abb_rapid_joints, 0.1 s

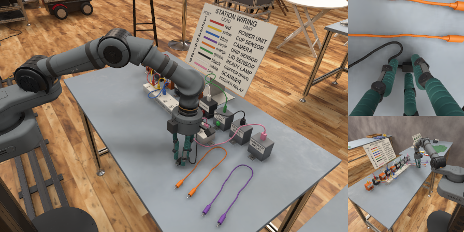R joints -6 46 62 62 -27 70 150, 549 -311 21, -12 -5 -99, -43 -90 10, 31. Torso joints 754. Base. Camera 180 -791 694, 45 65 -62, 82 -57 0
MoveAbsJ [-5.5,45.9,61.8,62.4,-26.9,69.8,150.5], vmax, fine, tool0;
g_MoveTo 30.9;
Set_torso [754.4];
Set_base [0.0,0.0,0.0];

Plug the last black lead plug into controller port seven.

MoveAbsJ [-4.5,45.6,60.3,62.6,-27.4,71.6,148.9], vmax, fine, tool0;
g_MoveTo 43.2;
Set_base [0.0,-0.2,0.0];
